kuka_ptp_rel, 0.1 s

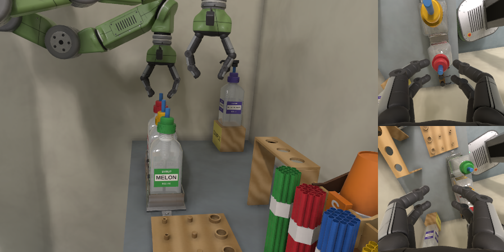R joints -4 5 90 16 123 144 -24, 559 -165 1093, 0 0 -100, -87 48 0, 44, tips 19 -30 146, 18 30 147, -18 30 146, -18 -30 147. L joints -18 -1 55 64 107 163 101, 503 62 1005, 0 0 -100, -92 40 0, 44, tips 18 30 146, 18 -30 146, -18 -30 146, -18 30 146. Torso joints 800. Base. Camera 231 -826 1156, 38 89 -27, 92 -38 5

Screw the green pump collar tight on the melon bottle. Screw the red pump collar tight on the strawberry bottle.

R: PTP_REL {A1 -0.06, A2 -5.41, A3 2.35, A4 2.34, A5 1.49, A6 -1.91, A7 -10.74}
L: PTP_REL {A1 0.02, A2 0.25, A3 -0.31, A4 0.01, A5 0.13, A6 -0.13, A7 0.11}
L: GRIP(43.9)
